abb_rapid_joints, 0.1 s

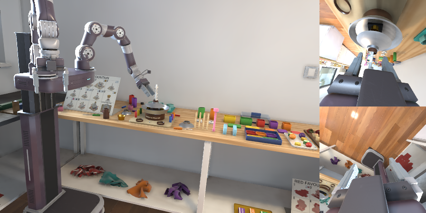R joints 46 -1 27 111 0 43 0, 276 -408 1136, 0 0 -100, -71 -70 0, 94. L joints 49 21 61 79 -82 -37 -149, 437 419 981, 68 -13 -72, 16 99 -2, 58. Torso joints 825. Base. Camera 922 -1208 1337, -24 94 -25, 96 26 6
T_ROB_R: MoveAbsJ [45.6,-0.7,26.7,111.1,0.2,43.0,-0.2], vmax, fine, tool0;
T_ROB_R: g_MoveTo 94.0;
T_ROB_L: MoveAbsJ [48.9,20.6,61.1,78.6,-81.8,-36.9,-149.1], vmax, fine, tool0;
T_ROB_L: g_MoveTo 57.9;
Set_torso [825.1];
Set_base [0.0,0.0,0.0];

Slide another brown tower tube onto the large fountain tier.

T_ROB_R: MoveAbsJ [45.6,-0.7,26.7,111.1,0.3,43.1,-0.2], vmax, fine, tool0;
T_ROB_L: MoveAbsJ [49.1,16.2,61.7,83.4,-77.1,-34.1,-144.4], vmax, fine, tool0;
Set_base [0.0,0.1,0.0];
